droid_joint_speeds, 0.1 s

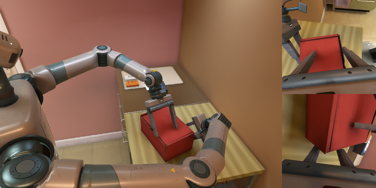R joints 77 25 -86 58 -63 63 23, 763 -64 989, 0 64 -77, 0 77 64, 57. L joints 92 24 -98 95 -77 54 -24, 621 -52 1065, 0 -51 -86, -100 1 0, 104. Torso joints 809. Base. Camera 195 -593 1745, 39 73 -56, 88 -48 -2

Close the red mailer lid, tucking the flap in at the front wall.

[0.00, 0.00, 0.00, 0.00, 0.00, 0.00, 0.00, 0.55, 0.00, 0.00, 0.00, 0.00, 0.00, 0.00, 0.00, 0.24, 0.000, 0.000, 0.000, 0.00]
